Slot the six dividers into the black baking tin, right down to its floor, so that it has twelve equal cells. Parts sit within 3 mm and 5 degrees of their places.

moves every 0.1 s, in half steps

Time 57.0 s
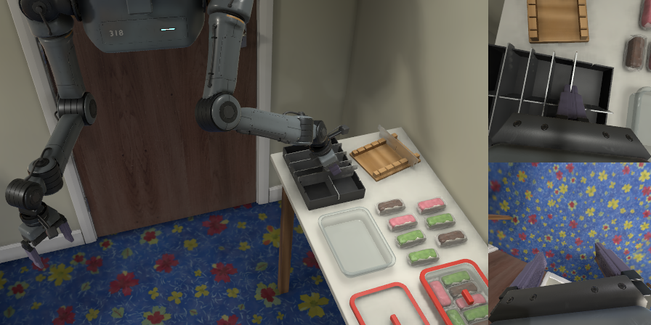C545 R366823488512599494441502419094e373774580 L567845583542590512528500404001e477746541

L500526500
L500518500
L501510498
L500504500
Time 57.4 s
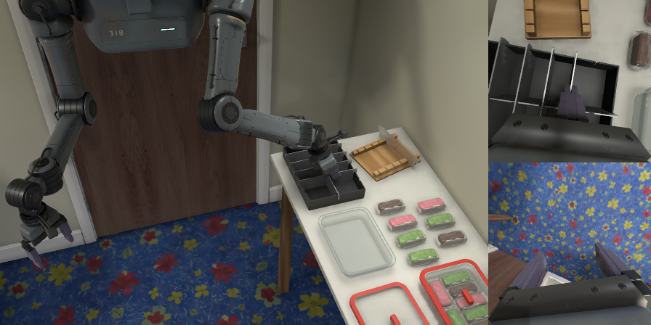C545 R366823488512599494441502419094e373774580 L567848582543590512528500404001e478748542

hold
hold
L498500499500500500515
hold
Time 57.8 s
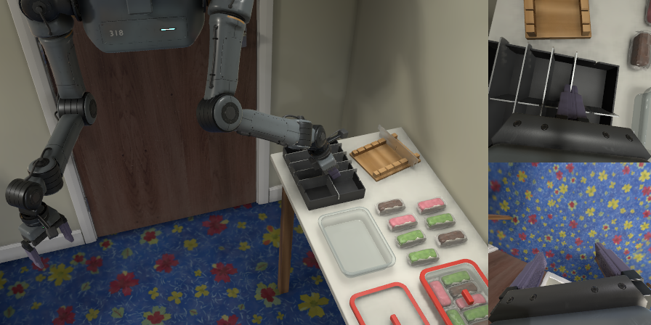C545 R366823488512599494441502419094e373774580 L567848582543590512527500404001e478748542

L500500500
hold
hold
hold
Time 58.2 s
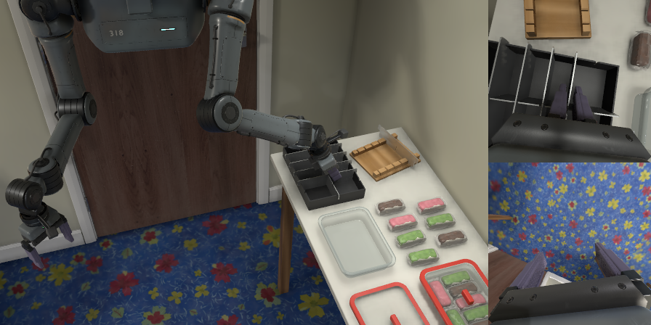C545 R366823488512599494441502419094e373774580 L567848582543590512527500404016e478748542

hold
hold
hold
L500484500
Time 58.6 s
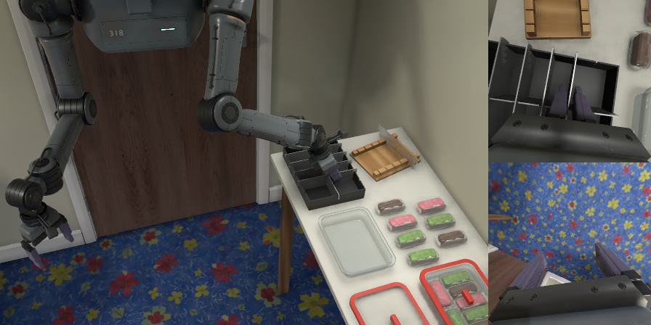C545 R366823488512599494441502419094e373774580 L567848583543590512528500404016e478748542

L500468500
L501458498
L502456501
L509466505500504500500
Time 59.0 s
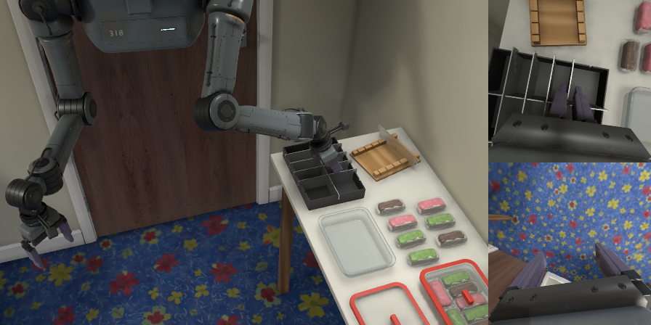C545 R366823488512599494441502419094e373774580 L568839583543590512527499404016e476744539

L518478510502512501500
L534486519502522501500
L548492528500530500500
L555494532500536500500
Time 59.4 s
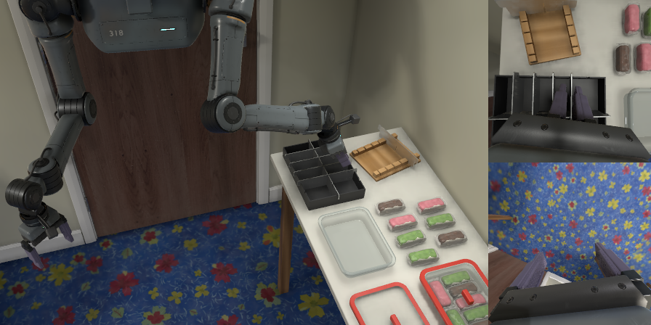C545 R366823488512599494441502419094e373774580 L576836587544590504509500400016e481748543

L556492530500536500500
L554494528498536499500
L554494529498536499500
L553496531500536500500
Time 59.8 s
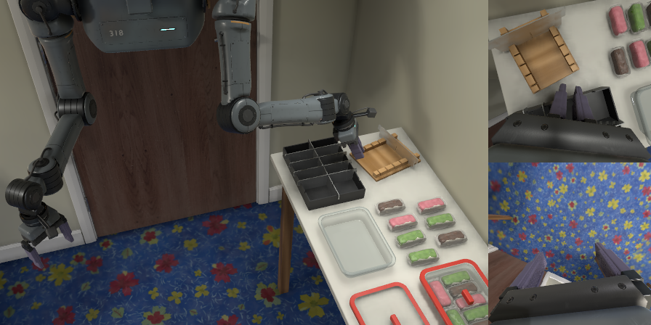C545 R366823488512599494441502419094e373774580 L588835594544590491481500402016e490757552

L554496529500536500500
L552498529500536500500
L552500529500536500500
L552502529500534500500
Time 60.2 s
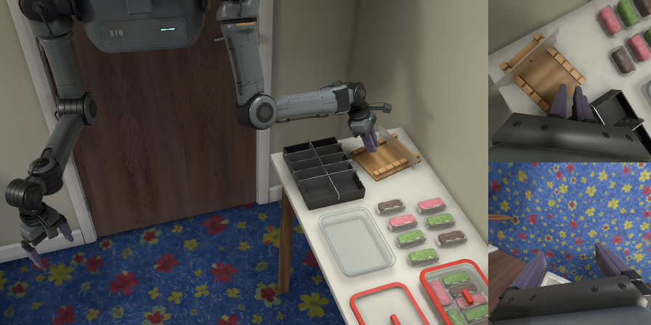C545 R366823488512599494441502419094e373774580 L598835599540590481457500410016e502764564

L551502531498534499500
L551502531498536499500
L553504531500536500500
L551506531500536500500
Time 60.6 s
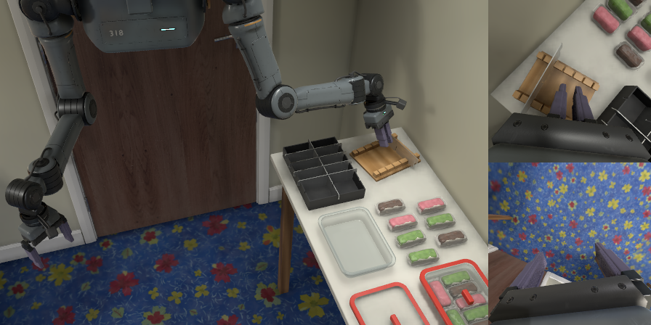C545 R366823488512599494441502419094e373774580 L612836607532590470432500427016e517765576

L551506531500536500500
L551508531500534500500
L547508530500532500500
L535504522501524498500
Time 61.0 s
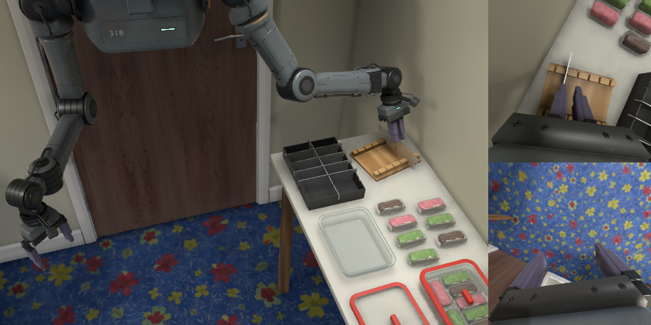C545 R366823488512599494441502419094e373774580 L621837612524590463417500445016e532762592

L520502515501516498500
L507504504
hold
L500500500
hold
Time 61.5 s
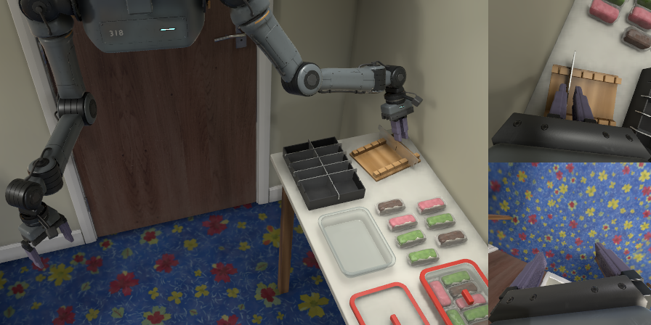C545 R366823488512599494441502419094e373774580 L624838614522590462413500451016e535760596

L500502500
L504512495
L506522489
L509528486
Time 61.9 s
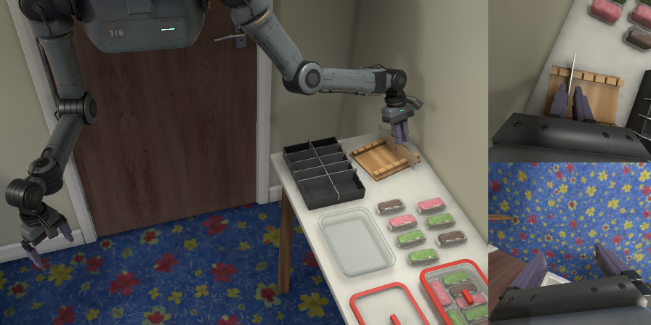C545 R366823488512599494441502419094e373774580 L625841613522590462413500451016e536760597

L509532486
L506526489
L504516493
L501508496
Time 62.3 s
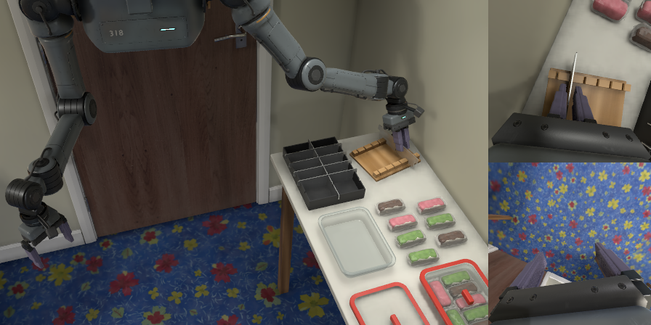C545 R366823488512599494441502419094e373774580 L626846610522590462413500451016e539759599

hold
hold
L500500500500500500484
hold
hold
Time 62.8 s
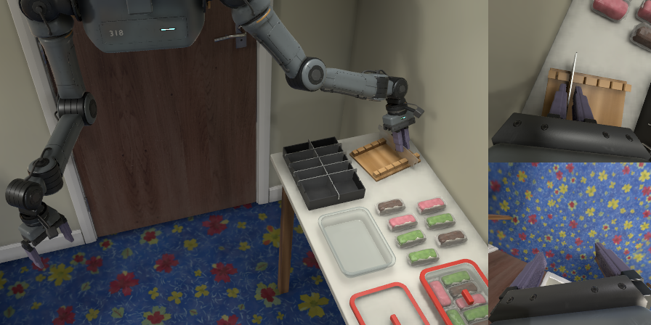C545 R366823488512599494441502419094e373774580 L626846610522590462413500451012e539759599

hold
hold
hold
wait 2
L500486500
